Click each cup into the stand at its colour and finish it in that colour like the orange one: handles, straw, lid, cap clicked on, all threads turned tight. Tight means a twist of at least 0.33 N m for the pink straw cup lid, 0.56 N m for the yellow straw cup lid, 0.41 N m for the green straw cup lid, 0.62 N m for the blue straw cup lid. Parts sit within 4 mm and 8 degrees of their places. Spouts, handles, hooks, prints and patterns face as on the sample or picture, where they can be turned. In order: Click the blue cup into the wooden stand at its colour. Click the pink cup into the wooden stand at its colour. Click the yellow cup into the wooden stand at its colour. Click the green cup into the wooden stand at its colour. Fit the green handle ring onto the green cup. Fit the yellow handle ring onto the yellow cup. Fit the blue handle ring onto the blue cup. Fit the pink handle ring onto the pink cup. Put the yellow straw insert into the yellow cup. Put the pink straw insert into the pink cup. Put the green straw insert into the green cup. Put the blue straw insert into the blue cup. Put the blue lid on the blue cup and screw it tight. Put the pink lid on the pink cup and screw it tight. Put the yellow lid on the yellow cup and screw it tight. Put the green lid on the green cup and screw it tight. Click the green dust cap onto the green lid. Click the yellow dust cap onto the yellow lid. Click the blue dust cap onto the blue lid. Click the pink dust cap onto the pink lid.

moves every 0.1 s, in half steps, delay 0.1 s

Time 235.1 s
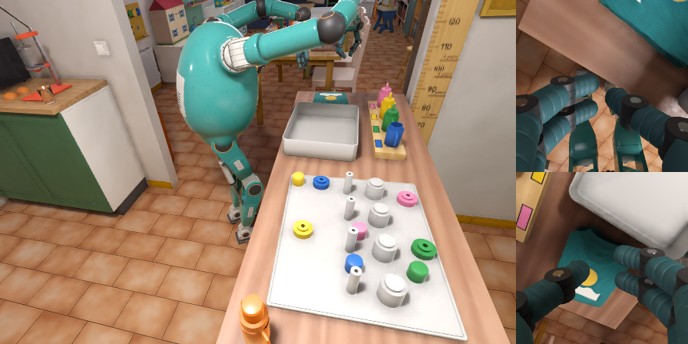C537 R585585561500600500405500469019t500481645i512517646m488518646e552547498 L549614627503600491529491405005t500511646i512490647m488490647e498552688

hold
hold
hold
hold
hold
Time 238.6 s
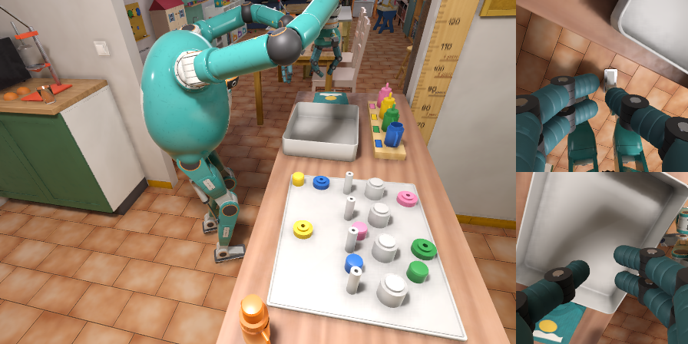C537 R552585510500600500402500481019t500481645i512517646m488518646e511547450 L525614580502600491517491402004t500511646i512490647m488490647e481552646

B467511476
B458513470
B450516465
B445519460
B441521457
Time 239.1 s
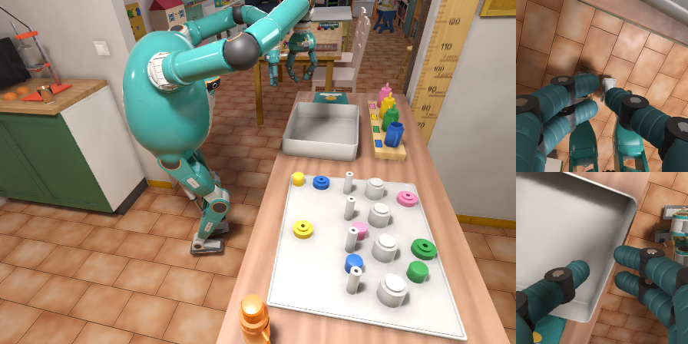C537 R525585498499600500400499492019t500481645i512517646m488518646e483547445 L506614570500600491507491401004t500511646i512490647m488490647e471551642

B438522455
B437522454
B439522455
B442521458
B447519461
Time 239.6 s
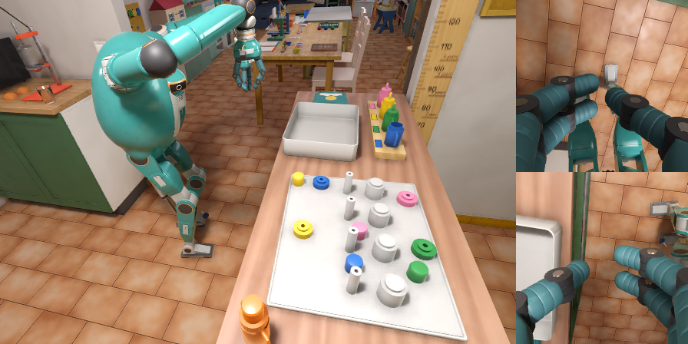C537 R476585485500600500401500510019t500481645i512517646m488518646e420547441 L470613560499600491488491401004t500511646i512490647m488490647e448552636

B453516465
B461513471
B470510478
B479507485
B490503492
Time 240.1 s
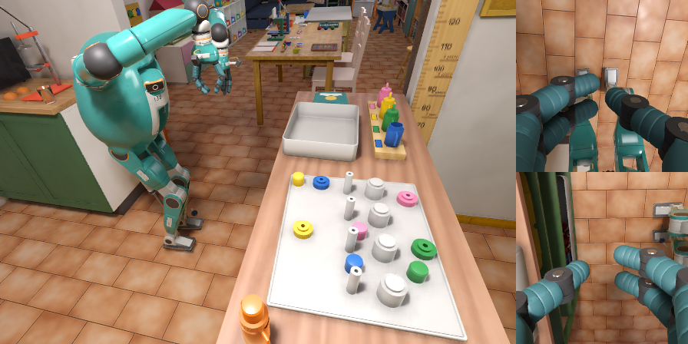C537 R448585482500600500402500520019t500481645i512517646m488518646e388547443 L450613557498600491478491403004t500511646i512490647m488490647e436552635

hold
hold
hold
hold
hold
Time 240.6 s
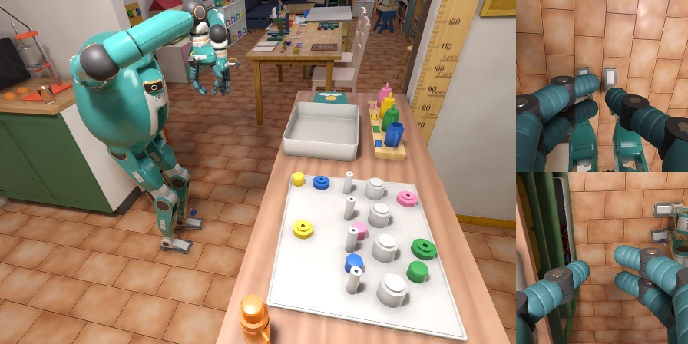C537 R449585482500600500402500521019t500481645i512517646m488518646e388547443 L451614557498600491478491403004t500511646i512490647m488490647e436552635

hold
hold
hold
hold
hold
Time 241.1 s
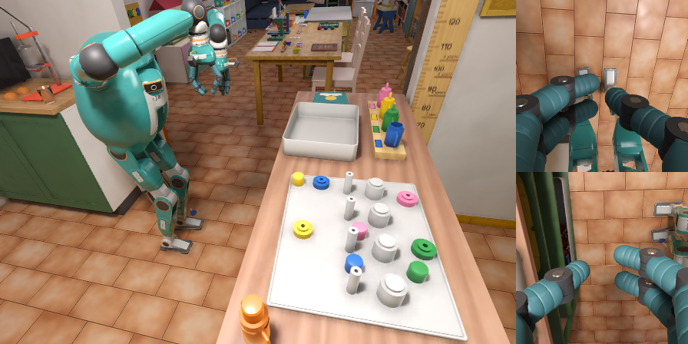C537 R448585482500600500402500521019t500481645i512517646m488518646e387547443 L450614557498600491478491403004t500511646i512490647m488490647e436552635

hold
R501506498 L500504500
R503514499e508516495 L500514500e509520501
R503524499501500503500e514530492 L500524500501500503500e518536501
R503534499e518542490 L500534500e526548504
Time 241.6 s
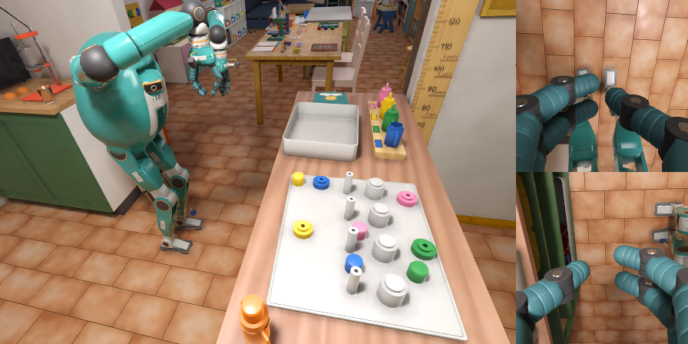C537 R448587482499600500402499521019t500481645i512517646m488518646e388548443 L450616557498600491478491403004t500511646i512490647m488490647e437553635

R503532499e517546487 L503532499499500502500e526550504
R500538500500500500500e517554487 L500538500e527558505
R497542501e517558487 L500540500e527562502
R499548502e514560488 L498548499e525566501
R500542500500500500500e515556490 L498544499e522562499
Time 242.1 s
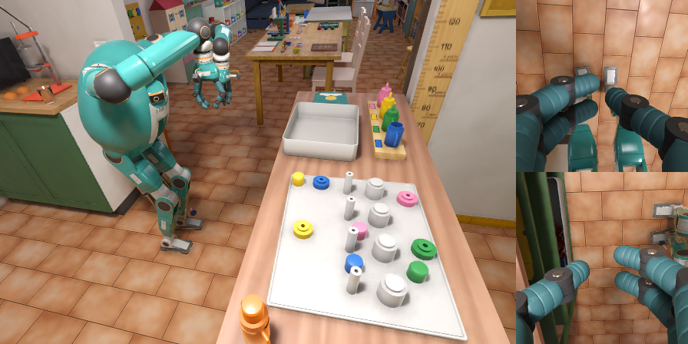C537 R449599482498600500402498521019t500481645i512517646m488518646e392562439 L450628557496599491478490403004t500511646i512490647m488490647e444569636

R498538499e512554491 L500538500e519558500
R497536501e511554493 L500534500e517556499
R499540502e512554496 L500540500e515558498
R500540500e510554495 L500542500e514556497
R500538500e509552496 L500538500e513554498
